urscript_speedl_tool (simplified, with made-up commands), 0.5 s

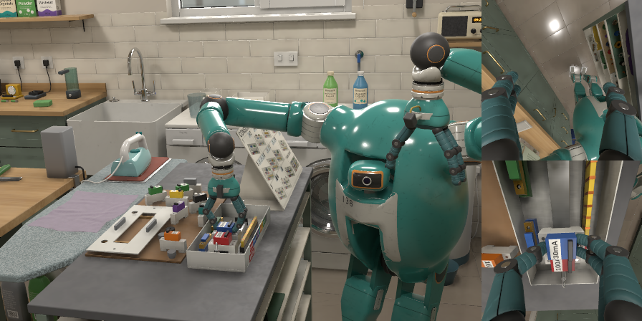R -72 677 1529, 1 100 1, 97 0 -23, 38, tips 0 -28 145, 12 27 146, -12 27 146. L 350 397 1135, 0 100 0, -72 0 69, 126, tips 0 75 145, 12 -74 147, -12 -74 147. Base. Camera 1647, -1 30 95, 100 5 0

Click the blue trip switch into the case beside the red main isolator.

right: speedl(in_tool([-0.008, 0.001, 0.020, 0.00, 0.01, 0.00]), a=5)
right: rq_move(208)
right: set_thumb([0.000, 0.000, 0.000])
right: set_index([0.000, 0.000, 0.000])
right: set_middle([0.000, 0.000, 0.000])
left: speedl(in_tool([0.000, 0.000, 0.000, 0.00, 0.00, 0.00]), a=5)
left: rq_move(0)
left: set_thumb([0.000, 0.000, 0.000])
left: set_index([0.000, 0.000, 0.000])
left: set_middle([0.000, 0.000, 0.000])
set_base([0.000, 0.000, 0.000])
